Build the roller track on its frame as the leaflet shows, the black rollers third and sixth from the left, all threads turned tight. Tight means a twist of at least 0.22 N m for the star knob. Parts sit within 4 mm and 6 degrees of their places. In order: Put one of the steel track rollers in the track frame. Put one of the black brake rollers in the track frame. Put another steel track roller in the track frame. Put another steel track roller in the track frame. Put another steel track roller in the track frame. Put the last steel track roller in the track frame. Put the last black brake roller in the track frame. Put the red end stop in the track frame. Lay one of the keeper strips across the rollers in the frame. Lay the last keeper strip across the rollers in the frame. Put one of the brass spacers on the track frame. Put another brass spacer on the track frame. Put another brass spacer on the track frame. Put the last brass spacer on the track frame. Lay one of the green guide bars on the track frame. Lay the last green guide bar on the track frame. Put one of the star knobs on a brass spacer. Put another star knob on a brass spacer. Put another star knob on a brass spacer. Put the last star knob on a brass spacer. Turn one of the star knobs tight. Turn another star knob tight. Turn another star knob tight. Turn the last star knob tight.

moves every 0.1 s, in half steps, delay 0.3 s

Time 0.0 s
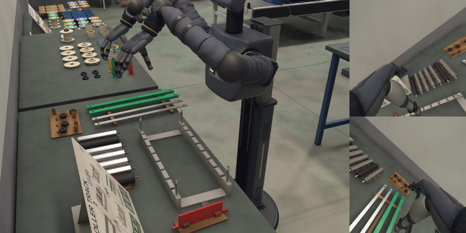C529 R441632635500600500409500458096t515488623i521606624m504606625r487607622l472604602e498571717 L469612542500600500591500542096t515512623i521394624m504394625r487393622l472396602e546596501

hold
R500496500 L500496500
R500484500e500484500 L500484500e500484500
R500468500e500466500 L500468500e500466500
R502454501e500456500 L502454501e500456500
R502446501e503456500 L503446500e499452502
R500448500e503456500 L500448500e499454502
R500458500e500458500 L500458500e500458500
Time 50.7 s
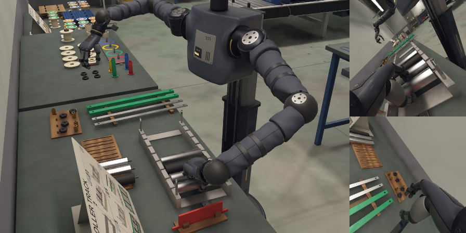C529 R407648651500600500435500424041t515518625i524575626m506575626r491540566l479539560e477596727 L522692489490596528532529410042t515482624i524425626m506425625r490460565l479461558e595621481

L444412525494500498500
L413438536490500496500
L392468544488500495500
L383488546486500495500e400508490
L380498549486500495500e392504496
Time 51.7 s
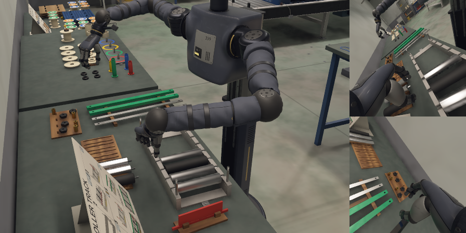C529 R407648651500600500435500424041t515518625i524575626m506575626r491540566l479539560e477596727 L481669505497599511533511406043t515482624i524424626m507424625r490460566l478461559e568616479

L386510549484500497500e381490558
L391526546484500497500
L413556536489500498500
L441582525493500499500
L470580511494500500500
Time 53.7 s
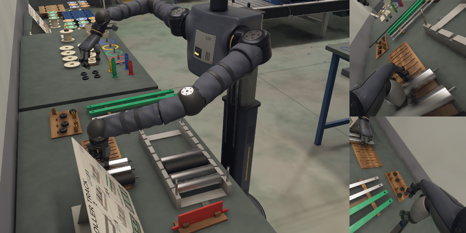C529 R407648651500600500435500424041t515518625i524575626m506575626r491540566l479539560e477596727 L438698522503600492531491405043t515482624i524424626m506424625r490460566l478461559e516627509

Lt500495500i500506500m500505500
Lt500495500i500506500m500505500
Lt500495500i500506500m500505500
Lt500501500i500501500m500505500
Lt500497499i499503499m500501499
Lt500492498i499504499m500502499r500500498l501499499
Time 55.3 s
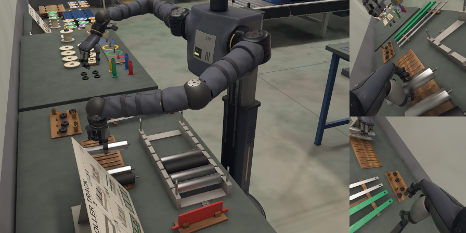C529 R407648651500600500435500424041t515518625i524575626m506575626r491540566l479539560e477596727 L440676522502600491531491405032t515477624i523430626m506430625r490460560l479460554e520618501

L637496538503498500500r500499498l500499499e610494445
L639500539e608494456
L639500539501498498500e607494466
L634504538e605494475
L611528531501498498500
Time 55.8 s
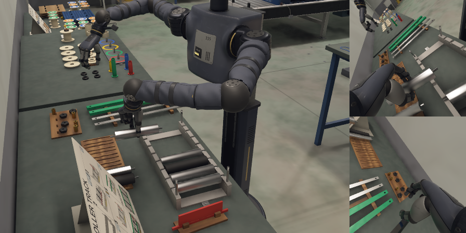C529 R407648651500600500435500424041t515518625i524575626m506575626r491540566l479539560e477596727 L472667531502600491533491406032t515477624i523430626m506430625r490458557l478459552e545611483

L581554523
L545564513
L516562503
L500540500
hold
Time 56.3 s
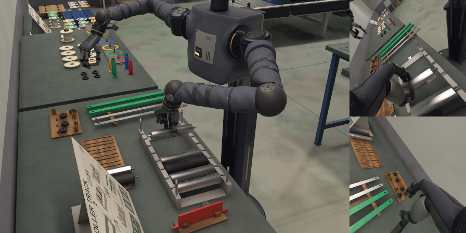C529 R407647651500600500435500424041t515518625i524575626m506575626r491540566l479539560e477596727 L501675539503600491534491406032t515477624i523430626m506430625r490458556l478459551e570612478

hold
hold
hold
L509512502
L514528505
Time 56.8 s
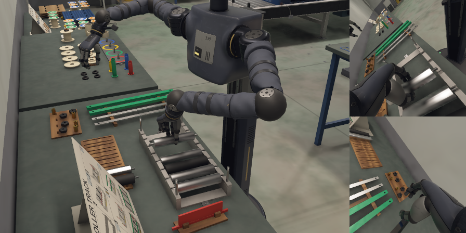C529 R407648651500600500435500424041t515518625i524575626m506575626r491540566l479539560e477596727 L502682539503600492534491406032t515477624i523430626m506430625r490458556l478459551e571616478

L512536505
L506538502
L502536501
L500530500
L500516500
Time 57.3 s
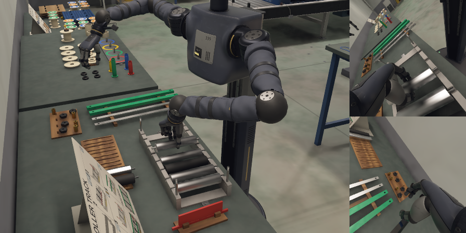C529 R407648651500600500435500424041t515518625i524575626m506575626r491540566l479539560e477596727 L504688540503600492534491406032t515477624i523430626m506430625r490458556l478459551e572618479

hold
hold
L500500500t501493499i500505499m500504499r500499500
Lt500498500i500502500m500501500
Lt500501500i500499500m500499500r500501500
R500500500 Lt500502500i500498500m500498500r500501500
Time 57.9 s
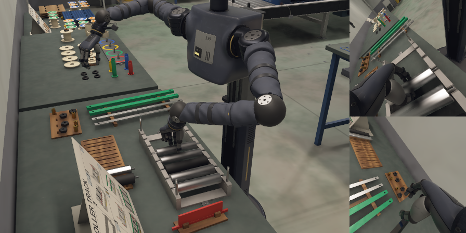C529 R407648651500600500435500424041t515518625i524575626m506575626r491540566l479539560e477596727 L504693540503600492534491406032t515477624i523430626m506430625r490458556l478459551e571621479

Lt500503500i500496500m500496500
Lt500503500i500496500m500496500
Lt500502500i500496500r500500501l500501501
Lm500499500r500502503l500501504
Lr500501506l500501503
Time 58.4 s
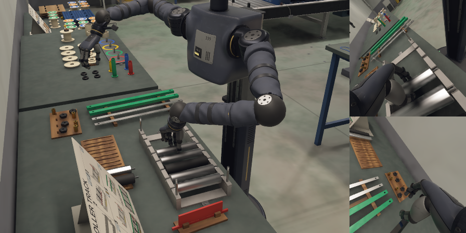C529 R407648651500600500435500424041t515518625i524575626m506575626r491540566l479539560e477596727 L504693540503600492534491406036t515480625i524428626m506428625r490458556l478459551e571621479

Li500500499r500501504
Lr500501503l500500502
Lr500500502
hold
R501500496t500499500i500501500 L500496500r500499502l501501502
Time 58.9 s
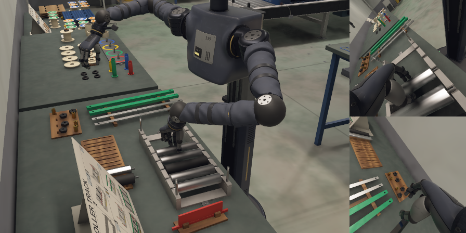C529 R407648651500600500435500424041t515518625i524575626m506575626r491540566l479539560e477596727 L504693540503600492534491406041t514481624i524425625m506425625r491460562l478460555e571621479

R507504474500496500500 L500476500l501501502e502482494
R514508448497490500500 L501448498
R521512415496482502500 L504416490500496500500r499500501l500500501
R528516386495476503500 L508394478500488500500i500501500r499500502l500500501
R533518372495472503500 L521396449503472500500l500500501
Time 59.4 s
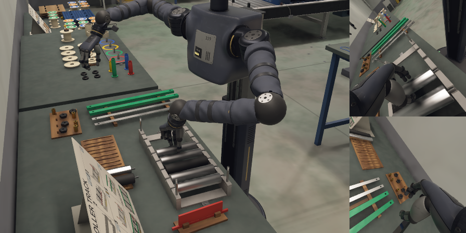C529 R409649645500600499438499422043t515518625i524576626m506575626r491540566l479539560e475596725 L504688540503600492534491406041t515481625i524425625m506425625r491460564l479461558e572618479

R535518369495472503500 L534414421504456501500r500500501
R535518369495472503500 L543440399504442501500
R535518369492472503500 L548460388503436500500
R534518370492472503500 L550468382502434501500
R531518370493472502500e431530405 L547470382502432501500
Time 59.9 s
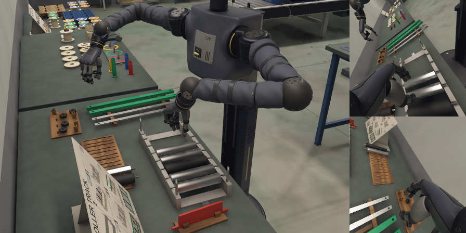C529 R416653615498600495457494410043t515518625i524576626m506575626r491540566l479539560e459601715 L509665527503600494556493418041t515481625i524425625m506425625r490460566l478461559e588608478

R530520372493474502500 L549472383502432501500
R530520372493474502500 L550472382500434503500
R533520372493472502500 L550472382499434504500
R534518370492472501500 L549470383499434504500e552494538
R531518370492472501500e475528380 L546472389500436503500e539500529
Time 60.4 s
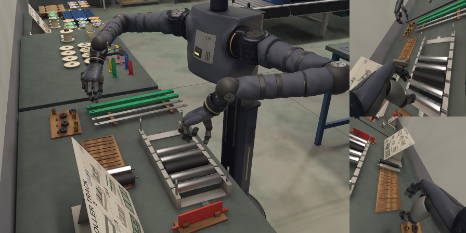C529 R425658580499599488482488402043t515518625i524576626m506575626r491540566l479539560e440611691 L523656496504600499594496467041t515481625i524425625m506425625r490460566l478461559e619601489

R531520370492474501500e485522378 L543474399500442503500e526500522
R531520370492474501500 L533482423499456502500
R530522372492472501500 L522488448499470502500
R528526373493472499500 L511494475500486500500
R527540381494476500500 L502498494500496500500
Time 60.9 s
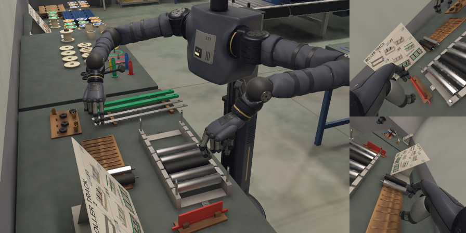C529 R434664544503598482508482402043t515518625i524576626m506575626r491540566l479539560e432619659 L535649466500600500597500524041t515481625i524425625m506425625r490460566l478461559e632599499

R522568402493480502500
R515592428494486500500
R506586463497492500500 L499498502
R501566490e524528479
R496536502e508514497
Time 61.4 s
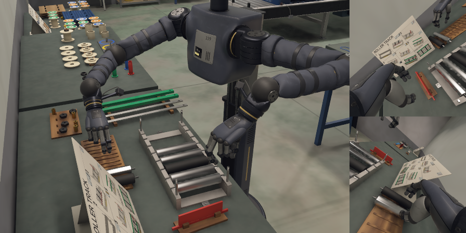C529 R442676513508597478530477407043t515518625i524576626m506575626r491540566l479539560e439628625 L537648461500600501594500534041t515481625i524425625m506425625r490460566l478461559e633598500

R497512503e502506501
R499502502e500502503
Re499500502
hold
hold
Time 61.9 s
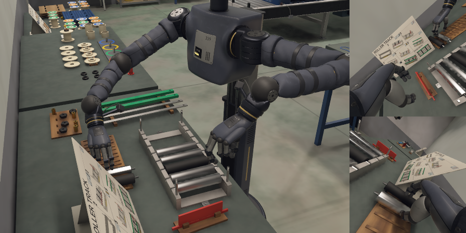C529 R443688509508597478532476408043t515518625i524576626m506575626r491540566l479539560e446636618 L537647461500600500594500534041t515481625i524425625m506425625r490460566l478461559e633599500

hold
hold
L500500503
hold
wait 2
R498518499
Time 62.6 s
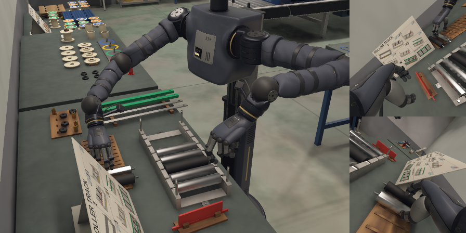C529 R443688509508597478532476408043t515518625i524576626m506575626r491540566l479539560e445636618 L537647461500600500594500533041t515481625i524425625m506425625r490460566l478461559e633599500

R498538499
R500548500
R500542500
R500524500
R500508500
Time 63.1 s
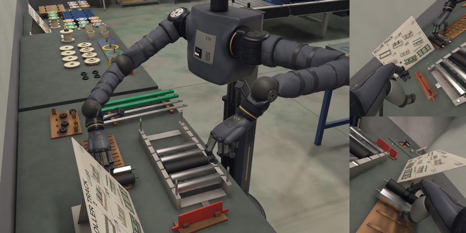C529 R443693509508597478532476408043t515518625i524576626m506575626r491540566l479539560e447638617 L537647462500600500594500533041t515481625i524425625m506425625r490460566l478461559e633599500

Rm500501500
hold
R500500500500500500500
Rm501501500
hold
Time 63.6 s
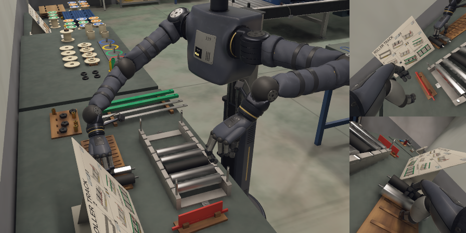C529 R443697509508597477532476408043t515518625i524576626m506575625r491540566l479539560e450640615 L537647462500600500594500533041t515481625i524425625m506425625r490460566l478461559e633599500

Rt500506500i500492499m500495500 Li500499500m500499500
hold
R500500500t500506500m500495500
Rt500501500i500501500m500495500
Rm500495500
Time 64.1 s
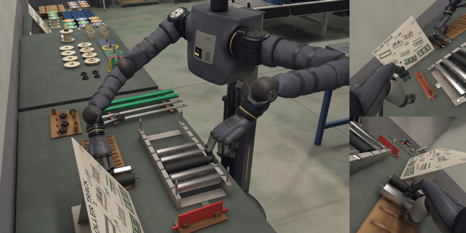C529 R443698509508597477532476408035t515521625i524570625m506572625r491540566l479539560e449640615 L537647462500600500594500533042t515481625i524425625m506424625r490460566l478461559e633599500

Rt500502500i500499500m500499500
Rt501507499i500496500m500498499l500500499
Rt501512497i499494499m500497498r500500497l500500497
R500486500t501512497m500495498l501500497 L489502506498506499500
R500462500t501512497i499494498m500494498 L470508513497516497500
R500426503r499500497l501501498e470462519 L439514524494530495500
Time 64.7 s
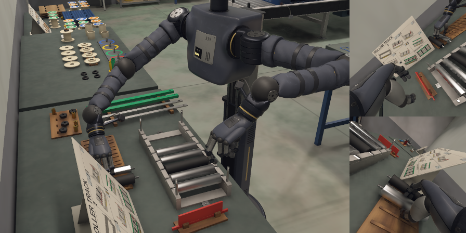C529 R443698509508597477532476408033t515522625i524570626m506570626r491540566l479539560e450640615 L537647462500600500594500533042t515481625i524425625m506424625r490460566l478461559e633599500

R501392508l500500498e459446525 L409520537492546493500
R506382529r500500497l500500498e452444549 L390526547490556494500
R517396563r500501497l500500498e450452578 L381528550488560492500
R528426596e454464604 L379528553488562492500
R535458618r500501497l500501498e467478620 L379528556488562495500
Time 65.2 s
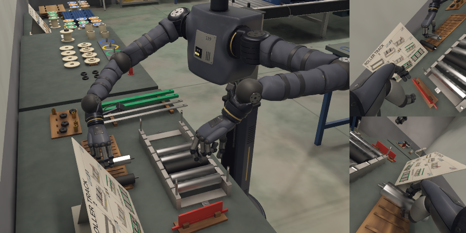C529 R443683510508597477532476408032t515523624i524569625m507569625r490540561l479540555e444633619 L525650466503600496599498512042t515481625i524425625m506424625r490460566l478461559e623600492

R538484629e480490626 L382528556487562497500
R540494631500498497500e492492628 L382528553486562498500
R538496629t500512498r500501499l500501498e503492627 L381528550486562501500
R538498629e513486625 L381528550487562502500
R540498631 L384532550487562502500
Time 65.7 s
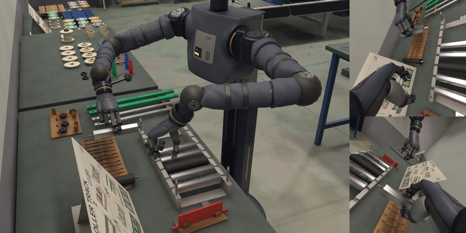C529 R450666535507597477532476408032t515523624i524569625m507569625r490541557l478541553e433625647 L492658480503598483589489456042t515481625i524425625m506424625r490460566l478461559e590604478

R540498631i500494499r499501499 L387540550486562504500
R538498629 L404560543487552502500
R538498626 L428586533490538502500
R534498607 L459592520493524502500e444540533
R527498579 L483576507496512502500e473530522
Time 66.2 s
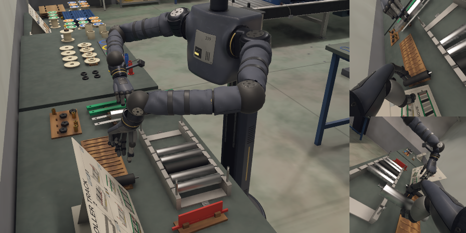C529 R460665570508597476532475409032t514523625i524569625m507569625r490542556l478542551e438620682 L459668493490596473550482415042t515481625i524425625m506424625r490460566l478461559e552611481

R517498547 L497548497
R507500519 L503522497
hold
hold
L500500500
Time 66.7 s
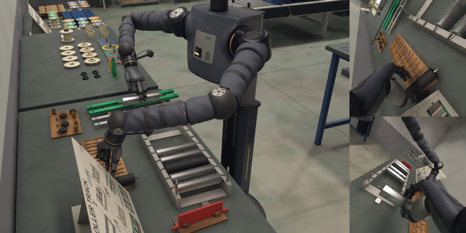C529 R468665595508597476532475409032t514523625i524569625m507569625r490543556l478542551e450611706 L448687498484594471532477408042t515481625i524425625m506424625r490460566l478461559e537620489

Rt502512497
L501502498
L501520498502502501500
L498538499502504501500
L500546500
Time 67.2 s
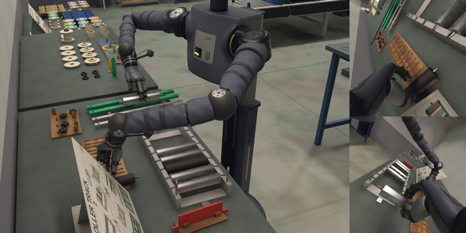C529 R468665596509597477532475409032t514523625i524569625m507569625r490543556l478542551e451611706 L448688497483594471532477408042t515481625i524425625m506424625r490460566l478461559e538620489

R500498500 L500542500
L500524500
hold
hold
hold
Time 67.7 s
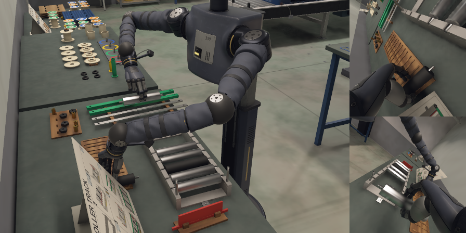C529 R468665596509597477532475409032t515523624i524569625m507569625r490543556l478542551e451611706 L448697497482594472531478407042t515481625i524425625m506424625r490460566l478461559e536626491

hold
L501500498
hold
L501498498
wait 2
L500500500
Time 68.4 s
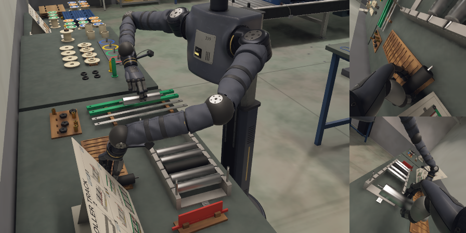C529 R468665596509597477532475409032t515523624i524569625m507569625r490543556l478542551e451611706 L448698497482594472531478407042t515481625i524425625m506424625r490460566l478461559e536626491

Lt500495500i500504500m500505500
hold
Lt500495500i500504500m500505500
Lt501500500i500504501m500505500
Lm500501500
Lt500499500i500499500m500501500
Lt500492499i500500499m500502499r500500499
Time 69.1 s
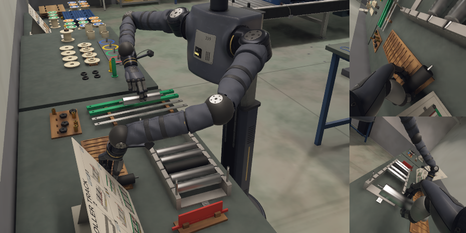C529 R468665596509597477532475409032t515523624i524569625m507569625r490543556l478542551e451611706 L448698497482594472531478407034t515478625i524428625m506429626r490460566l478461559e536626491

Lt500488498i500503499m500504499r500500497l501500497
L500486500t501488497i499505499m500505498
L500462500m500506498r500500497
L502428501t501490498i499506499m500507498r500500497l501500498e509460481
L506394505l501500498e514444475
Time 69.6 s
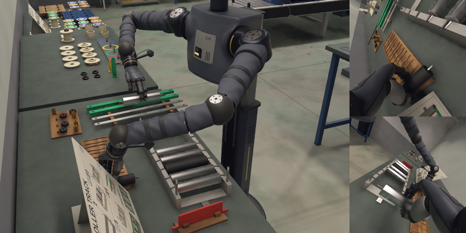C529 R468665596509597477532475409032t515523624i524569625m507569625r490543556l478542551e451611706 L448698497482594472531478407032t515477625i524429625m506430626r490460565l479461559e536626491

L520384520r500500497l500500498e528440471
L540396543503500500500
L561426567504498501500t500489498i500505499r500499497l500500498
L578458584506498502500
L588484593509498502500
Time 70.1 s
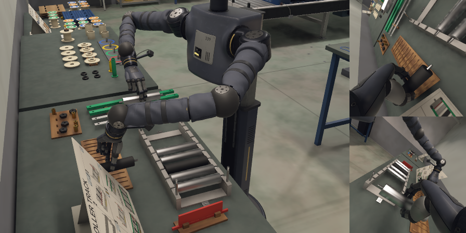C529 R468665596509597477532475409032t515523624i524569625m507569625r490543556l478542551e451611706 L450677499482594472531478407031t515477624i523430625m506430626r490460561l479461555e540615486

L589496596509498502500r500499498l500499499e561494482
L589498599507500501500
L589498599507500501500
L589500596509498502500r499499499l500499499
L589502596509498502500
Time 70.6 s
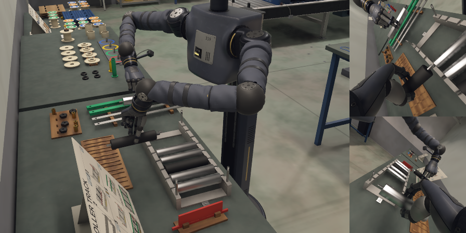C529 R468665596509597477532475409032t515523624i524569625m507569625r490543556l478542551e451611706 L470667521480595476533483407031t515477624i524430625m506430626r490459558l479460552e557611480

L578518584507500501500
L558544564506500500500e509524502
L534560537
L515558516
L505542504
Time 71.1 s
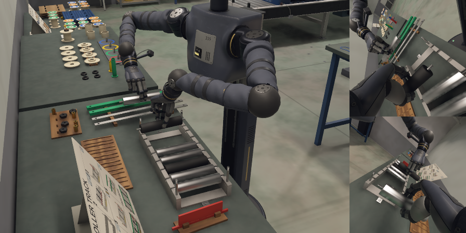C529 R468665596509597477532475409032t515523624i524569625m507569625r490543556l478542551e451611706 L493668547478596482534490406031t515477624i524430625m507430626r490458556l478459551e566614478

L502518501
hold
hold
L500498500
L506506502
